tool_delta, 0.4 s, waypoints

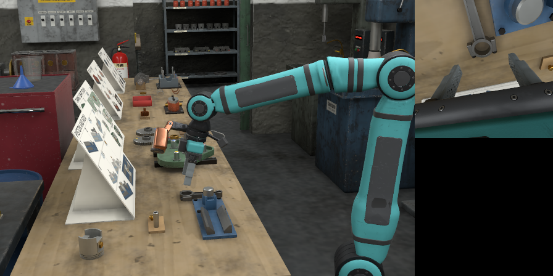R -72 529 1451, -24 97 -2, 9 0 -100, 82. Base. Camera 603, 0 27 96, 100 2 0

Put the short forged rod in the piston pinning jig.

R512499555501500500500 B500500500
